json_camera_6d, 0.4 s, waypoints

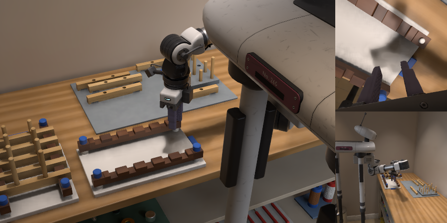R 22 26 1296, 0 82 57, 39 -52 76, 33. Base. Camera 855, 0 -82 -57
{"arm": {"position": [0.022, 0.026, 1.296], "rotation": [-0.922, -0.219, 0.320, 0.387, -0.524, 0.758], "gripper": 0.033}, "base": [0.000, 0.000, 0.000]}

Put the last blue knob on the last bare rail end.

{"arm": {"position": [0.021, 0.019, 1.296], "rotation": [-0.915, -0.228, 0.333, 0.403, -0.520, 0.753], "gripper": 0.033}, "base": [0.000, 0.000, 0.000]}
